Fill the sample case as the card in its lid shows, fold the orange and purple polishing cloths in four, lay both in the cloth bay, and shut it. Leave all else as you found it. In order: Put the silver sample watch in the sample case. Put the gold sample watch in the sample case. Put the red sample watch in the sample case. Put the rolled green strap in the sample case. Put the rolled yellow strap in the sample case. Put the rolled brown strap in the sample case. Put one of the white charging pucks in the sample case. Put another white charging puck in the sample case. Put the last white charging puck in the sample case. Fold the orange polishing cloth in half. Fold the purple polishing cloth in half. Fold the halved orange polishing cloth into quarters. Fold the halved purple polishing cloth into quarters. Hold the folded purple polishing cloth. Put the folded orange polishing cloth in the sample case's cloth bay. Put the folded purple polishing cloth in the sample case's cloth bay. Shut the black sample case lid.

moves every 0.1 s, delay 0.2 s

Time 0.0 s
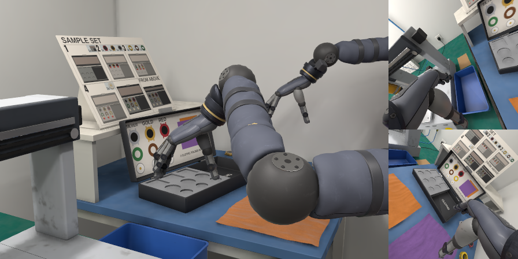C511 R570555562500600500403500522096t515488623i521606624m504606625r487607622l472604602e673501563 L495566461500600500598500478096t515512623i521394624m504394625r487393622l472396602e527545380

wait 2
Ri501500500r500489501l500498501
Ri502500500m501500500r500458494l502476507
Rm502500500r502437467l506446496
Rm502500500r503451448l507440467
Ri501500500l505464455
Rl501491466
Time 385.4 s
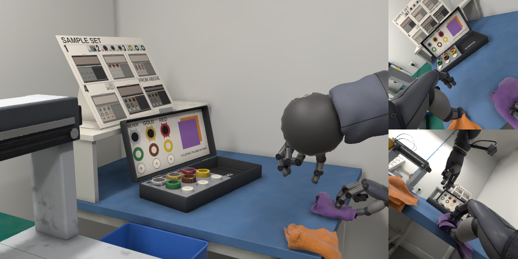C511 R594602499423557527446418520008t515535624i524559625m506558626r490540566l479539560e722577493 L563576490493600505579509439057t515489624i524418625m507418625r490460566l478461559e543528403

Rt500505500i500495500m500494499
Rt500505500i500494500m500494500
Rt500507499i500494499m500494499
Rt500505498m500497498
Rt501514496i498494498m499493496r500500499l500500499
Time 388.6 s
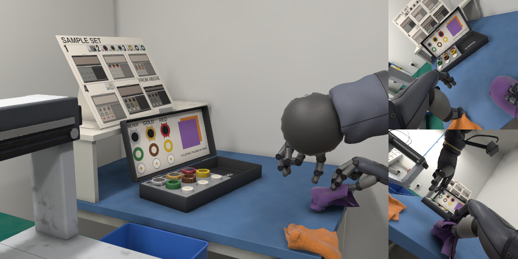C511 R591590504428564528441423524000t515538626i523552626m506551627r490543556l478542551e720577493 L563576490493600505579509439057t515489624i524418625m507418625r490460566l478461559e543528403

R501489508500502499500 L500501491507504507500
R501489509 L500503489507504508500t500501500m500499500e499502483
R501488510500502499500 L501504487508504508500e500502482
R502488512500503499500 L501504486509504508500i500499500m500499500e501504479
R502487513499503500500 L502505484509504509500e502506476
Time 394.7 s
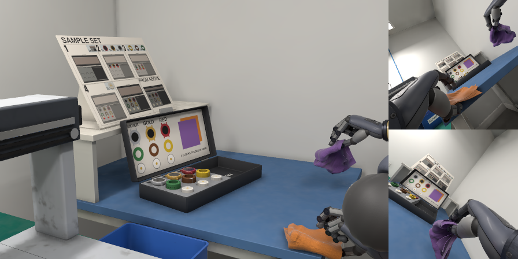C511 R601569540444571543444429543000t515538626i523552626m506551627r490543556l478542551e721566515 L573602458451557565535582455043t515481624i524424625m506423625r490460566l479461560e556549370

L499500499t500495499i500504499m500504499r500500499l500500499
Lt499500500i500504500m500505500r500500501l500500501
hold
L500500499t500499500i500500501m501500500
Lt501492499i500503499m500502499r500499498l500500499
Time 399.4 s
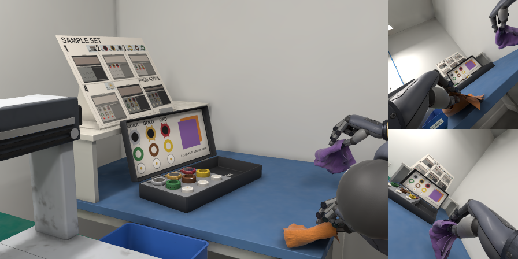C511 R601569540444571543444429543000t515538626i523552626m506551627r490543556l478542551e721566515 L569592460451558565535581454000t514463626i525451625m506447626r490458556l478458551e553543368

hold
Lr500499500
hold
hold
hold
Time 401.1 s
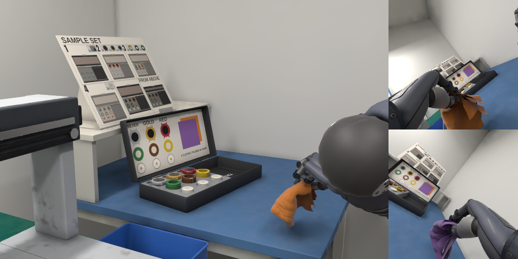C511 R614569550450571550450429550000t515538626i523552626m506551627r490543556l478542551e732563513 L559573475460562568531579447000t514463626i525451625m506447626r490457556l478458551e546529367

R517500512500506500500e511494500 L489487526499505500500
R515500511500505500500e510495498 L491489526499505500500
R515500511500504500500 L492491525499505499500
R513500509500504500500 L494493523499504499500
R511500507500503499500 L495495519499503500500e496496514
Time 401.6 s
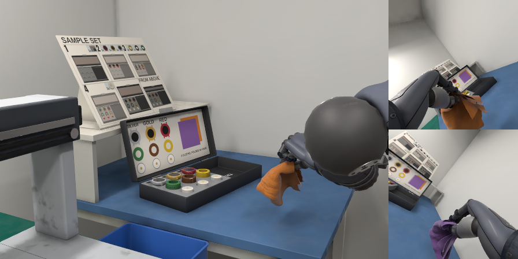C511 R623569556455571554455429555000t515538626i523552626m506551627r490543556l478542551e738560513 L554567488467564570527577442000t514463626i525451625m506447626r490457556l478458551e543525374

R506500504500502500500 L497496511500502500500e497496509
hold
R500500500 L500500500
hold
hold
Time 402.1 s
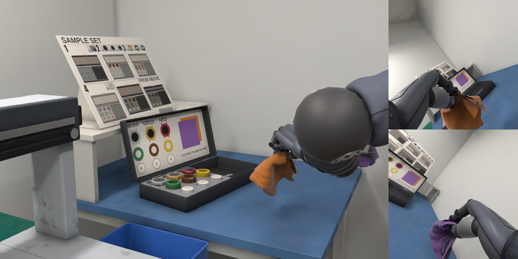C511 R627569559457571556457429557000t515538626i523552626m506551627r490543556l478542551e740559513 L552565495471564571525577441000t514463626i525451625m506447626r490457556l478458551e542524377

hold
hold
hold
hold
hold
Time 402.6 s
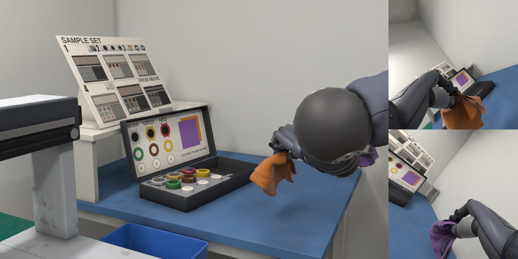C511 R627569559457571556457429557000t515538626i523552626m506551627r490543556l478542551e740559513 L552565495471564571525577441000t514463626i525451625m506447626r490457556l478458551e542524377

hold
hold
hold
B502500500
B511500500
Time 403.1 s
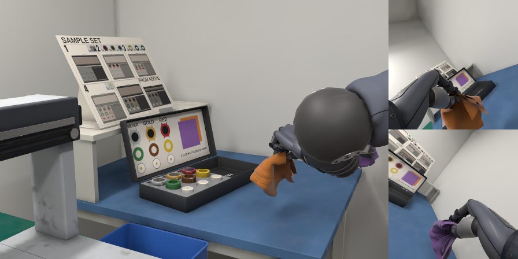C511 R627569559457571556457429556000t515538626i523552626m506551627r490543556l478542551e740559513 L552565495471564571525577441000t514463626i525451625m506447626r490457556l478458551e542524377

B526500500
B541500499
B551500499
B556500499
B555500499
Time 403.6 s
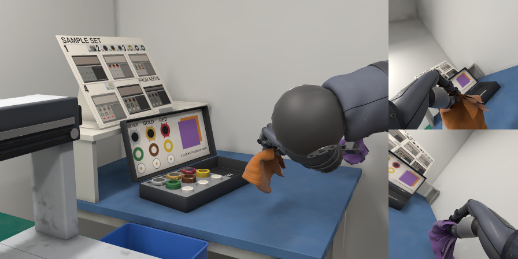C511 R617569570457571556458429556000t515538626i523552626m506551627r490543556l478542551e729559524 L541565506471564571525577441000t514463626i525451625m506447626r490457556l478458551e531524389

B549500499
B537500499
B521500499
hold
hold
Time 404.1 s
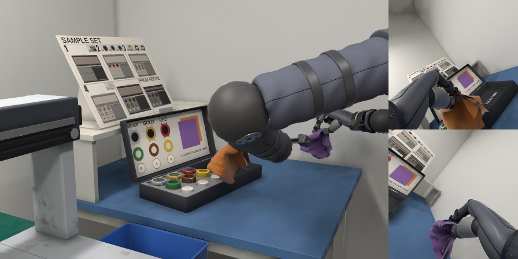C511 R600570587457571556457430557000t515538626i523552626m506551627r490543556l478542551e713559539 L524566523471565571525576440000t514463626i525451625m506447626r490457556l478458551e514524405

hold
hold
hold
hold
hold
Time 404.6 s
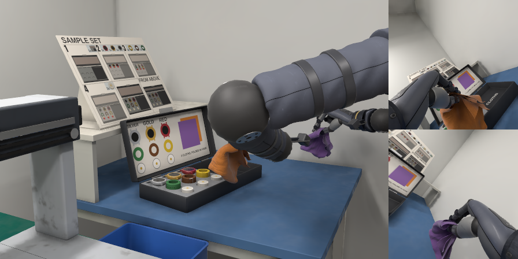C511 R601569586457571556458429557000t515538626i523552626m506551627r490543556l478542551e713559539 L525565522471564571525577441000t514463626i525451625m506447626r490457556l478458551e514524405

hold
hold
hold
hold
hold
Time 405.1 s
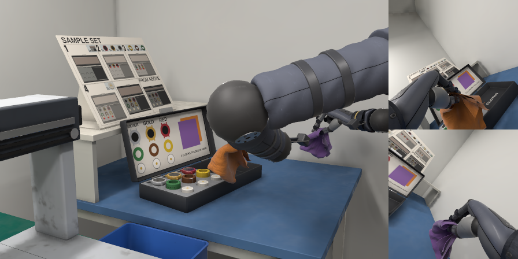C511 R601569586457571556458429557000t515538626i523552626m506551627r490543556l478542551e713559539 L525565522471564571525577441000t514463626i525451625m506447626r490457556l478458551e514524405

hold
hold
hold
hold
hold
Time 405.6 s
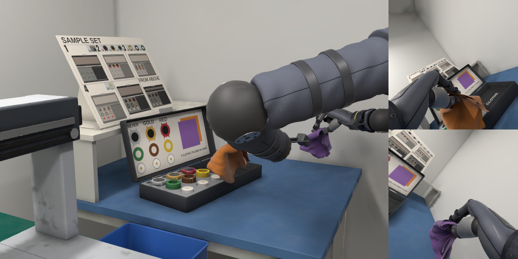C511 R601569586457571556458429557000t515538626i523552626m506551627r490543556l478542551e713559539 L525565522471564571525577441000t514463626i525451625m506447626r490457556l478458551e514524405

hold
hold
hold
L502497509
L503493518500501499500
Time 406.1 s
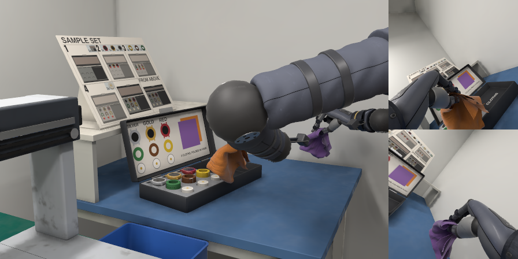C511 R601569586457571556458429557000t515538626i523552626m506551627r490543556l478542551e713559539 L525565522471564571525577441000t514463626i525451625m506447626r490457556l478458551e514524405

L504491525500502499500
L504491528501502499500
L503491530501501499500e498498528
L503492532501502498500
L503493534
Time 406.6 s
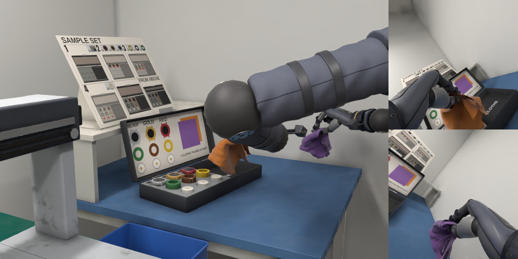C511 R601569586457571556458429557000t515538626i523552626m506551627r490543556l478542551e713559539 L527561535474564572525577441000t514463626i525451625m506447626r490457556l478458551e514524416

L503495536500502498500
L501496538501502498500
L500498538501503499500e505500533
L499501539501503499500e507500534
L496501541501503498500
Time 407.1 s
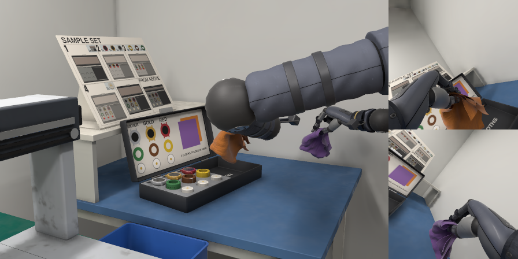C511 R601569586457571556458429557000t515538626i523552626m506551627r490543556l478542551e713559539 L529559555479564574524576440000t514463626i525451625m506447626r490457556l478458551e515525433

L494504541500502498500
L493505539500502498500
L493507534501503498500e513507527
L493508528501502498500
L495512522501501498500
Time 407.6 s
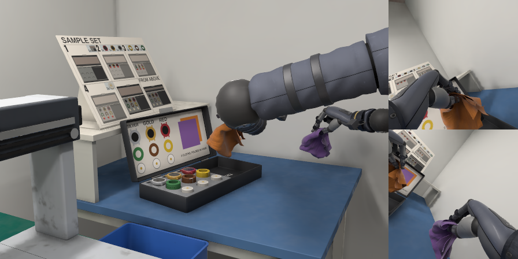C511 R601569586457571556458429557000t515538626i523552626m506551627r490543556l478542551e713559539 L526561576485564575524576440000t514463626i525451625m506447626r490457556l478458551e522527450

L496516518501501498500
L496520513501500498500
L497521510501500498500
L499514505
hold
